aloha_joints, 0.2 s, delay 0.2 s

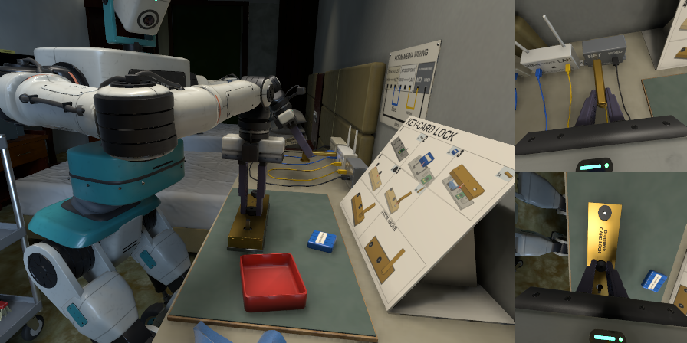R joints 88 18 -85 105 -91 95 -13, 389 -19 58, 0 0 -100, 98 18 0, 24. L joints 108 92 -104 135 -117 75 61, 435 402 104, 55 14 -82, 26 -97 0, 21. Torso joints 237. Base. Camera 609 -606 344, -32 90 -30, 94 35 4
[1.886, 1.609, -1.817, 2.349, -2.049, 1.309, 1.059, 0.17, 1.529, 0.308, -1.476, 1.824, -1.589, 1.659, -0.235, 0.19, 0.237, 0.000, 0.000, 0.000]

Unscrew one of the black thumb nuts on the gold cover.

[1.887, 1.610, -1.816, 2.352, -2.050, 1.310, 1.061, 0.09, 1.532, 0.311, -1.476, 1.827, -1.586, 1.660, -1.108, 0.11, 0.237, 0.000, 0.000, 0.000]
